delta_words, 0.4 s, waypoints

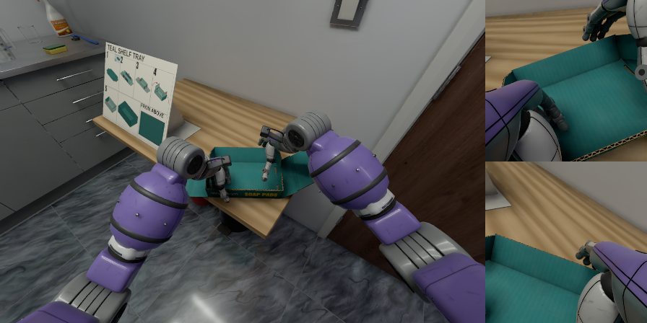R 57 427 409, -34 93 -9, 3 10 99, 96, tips 15 -36 106, 21 130 107, 4 130 108, -12 131 105. L -44 458 336, 31 94 -17, -1 -17 -99, 38, tips 15 -5 124, 17 -72 123, 6 -44 73, -10 -41 65. Base. Head 0 46. Camera 477, 0 72 70, 100 0 0

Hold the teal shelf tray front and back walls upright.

R down 6 near 28 tipnear 2t500500500i500500500m500500500r500500500 L left 1 down 9 near 1 tipnear 1 open 7t500499500i498484501m500500500r500500499 B500500500
